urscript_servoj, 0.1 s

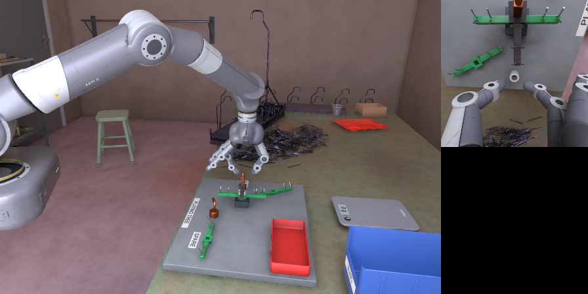R joints -10 59 22 65 -41 70 -144, 714 262 86, 0 1 -100, -93 38 0, 36, tips 0 -31 176, 30 121 160, 0 28 178, -30 124 157. Torso joints 673. Base. Camera 384 -762 574, 22 91 -36, 97 -23 1
servoj([-0.1732, 1.0307, 0.3878, 1.1268, -0.7141, 1.2249, -2.5193])
rq_move(195)
set_thumb([0.000, -0.031, 0.176])
set_index([0.030, 0.121, 0.160])
set_middle([0.000, 0.028, 0.178])
set_ring([-0.030, 0.124, 0.157])
set_torso([0.673])
set_base([0.000, 0.000, 0.0000])

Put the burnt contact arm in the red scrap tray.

servoj([-0.1436, 0.9591, 0.3967, 1.1664, -0.7131, 1.2754, -2.5654])
rq_move(194)
set_index([0.030, 0.125, 0.157])
set_base([0.000, 0.000, 0.0004])
